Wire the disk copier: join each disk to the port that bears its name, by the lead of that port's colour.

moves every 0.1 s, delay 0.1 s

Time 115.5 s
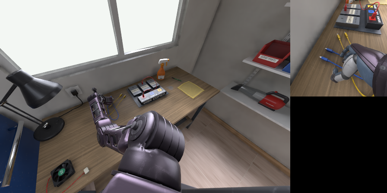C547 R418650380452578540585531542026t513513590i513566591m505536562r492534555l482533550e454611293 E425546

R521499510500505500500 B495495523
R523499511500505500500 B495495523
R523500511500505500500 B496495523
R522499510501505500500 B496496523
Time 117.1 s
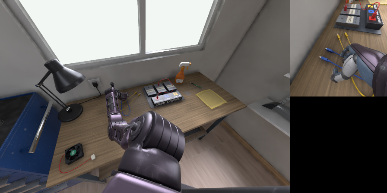C547 R444650392462578549592530523026t513513590i513566591m505536562r492534555l482533550e462613300 E425546

hold
hold
hold
hold
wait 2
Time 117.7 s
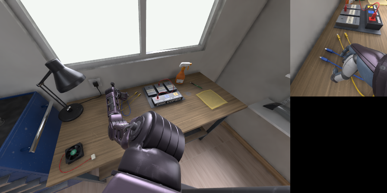C547 R445650392462578549592530523026t513513590i513566591m505536562r492534555l482533550e462613300 E425546

hold
R499504508498502500500t501510500i501490500e495490512
R496508516496504499500t500505500i500496499e491479524
R494513520495505499500t501512497i502488495m500500498r500500498l500500499e494472533
R494515519495504500500t501504500i501495500m500500501r500500501l501500500
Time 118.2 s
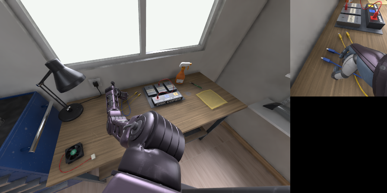C547 R444653397465581547594530518014t514520590i514558590m505536561r492534555l482533550e460607308 E425546

R496515512497503500500t500503499i501493499m499500500r500500499
R498512505t501514495i503484493m500500498r500501498l500500498
R499507500t500500501i500501502m500500501r500500501l500500501
Rt501506498i501494499m500501500r499500500l500500499
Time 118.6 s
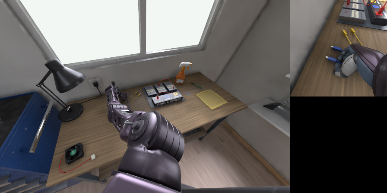C547 R442659401466582546594531515000t515530587i516546587m505536561r492534554l482533549e461601316 E425546

Rt500493503i498511506m500500502r500500502l500500501
Ri499508503m500500501
R501500499i499507502l500500501
Ri499505501
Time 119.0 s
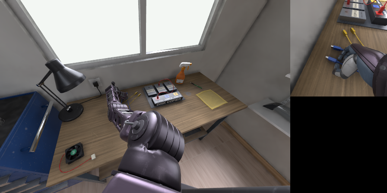C547 R442658401466582546594531515008t515524590i515553591m505536562r492534556l482533550e461600316 E425546

R501502499t500504500i500497501
R500503499
R499504499t500504500i500496501
R498504499t500503500i500496500
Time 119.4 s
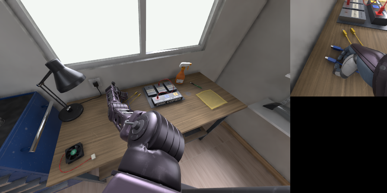C547 R442659401466582546594530515003t515528590i516550591m505536562r492534556l482533550e461600317 E425546

Ri500496500
Rt500503500i500496500
Rt500503500i500496500
Rt500500499i500499500
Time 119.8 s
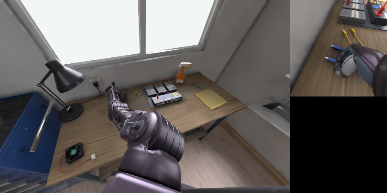C547 R442659401467582546594530515000t515530591i516546592m505536562r492534555l482533550e461600318 E425546

Rt500502498i500498498m500500499r500500499l500500499
Rt501505497i501496497m500500497r500500497l500500498
Rt501504498l501500498
Rt501504498m500500497r500500497l501500498
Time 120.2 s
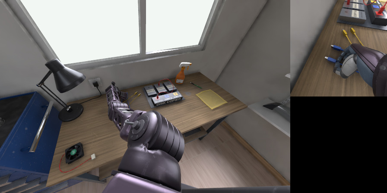C547 R442659401466582546594530515000t515530590i516545591m505536560r492534553l482533548e461600318 E425546

R498495499t501505498i501496498m500500497l501500498
R499481498500499500500t501506498i501495498r500500498l500500498
R503466499500494498500i501494497m500500498r500501498
R510457498500485494500i500495498m500500497l500501498
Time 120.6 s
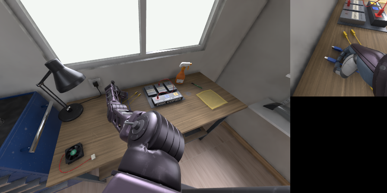C547 R442653401466583544594529517000t515530590i516545591m505537557r492534551l482533546e460602313 E425546

R514458498500478491500t501507497i501494497r500501498e494509485
R516464499500475489500i501493496m500500498l500501498e491504487
R516470499500475488500t501508496i502492495m500501498r500501498e490500490
R517474499500475487500t501509495i502491494e492499493
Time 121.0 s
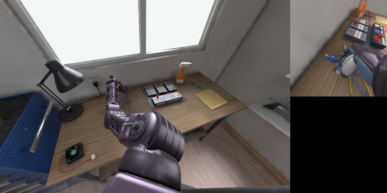C547 R448638400465588533587517546000t515533589i516542590m505537554r492535548l482534544e457604308 E425546

R520478499500476487500t501509496i502492496l500501499e494499494
R522482499501476487500r499501499e500503497
R523486498501476487500
R524490498501475487500t501510495i502492495
